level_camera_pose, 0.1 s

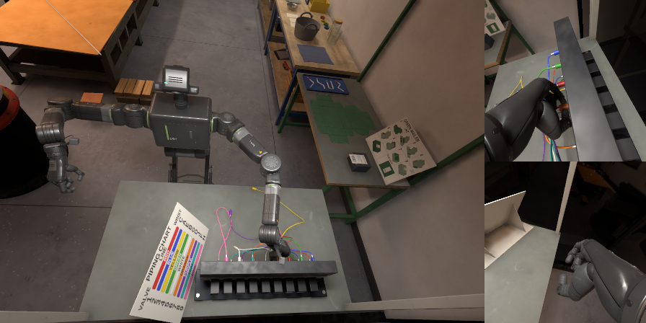R -538 893 433, 36 93 -6, -15 -1 -99, 15, tips 17 26 106, 17 68 108, 7 43 74, -10 40 66, -22 39 60. L 321 1060 206, -12 94 -33, -95 -20 -22, 2, tips 16 -35 106, 19 -57 108, 7 -45 62, -10 -43 56, -22 -42 50. Base. Camera 2057, 12 81 57, 99 -15 0
R366723358536593494485499401015t500500500i500500500m500500500r500500500l500500500 L580765301488594467405480478002t500500500i500500500m500500500r500500500l500500500 B500500500

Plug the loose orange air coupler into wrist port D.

Ri500501500m500500499r500500499 L580765300488594467405480478000t507488493i503514491
